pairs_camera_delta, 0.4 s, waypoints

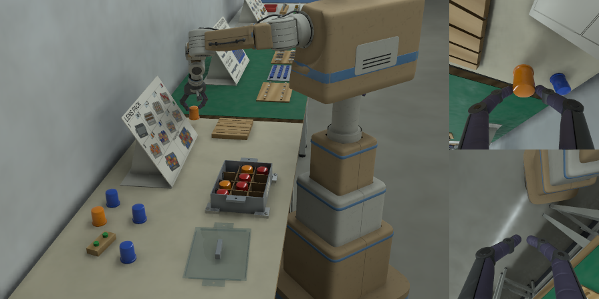R 601 -248 2242, 3 89 46, -95 17 -27, 8, tips 0 -13 146, 0 12 146. L -133 -182 2183, -10 64 76, -95 17 -26, 37, tips 0 27 146, 0 -27 146. Base. Camera 933, -4 -89 -46

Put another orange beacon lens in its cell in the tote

R: position x=+0 y=+0 z=-1 grip=-1 index index_x=+0 index_y=+0 index_z=+0 | L: position x=+83 y=+23 z=-133 rotation rx=+0.0 ry=+0.2 rz=-0.2 grip=-3 thumb thumb_x=+0 thumb_y=-1 thumb_z=+0 index index_x=+0 index_y=+2 index_z=-1
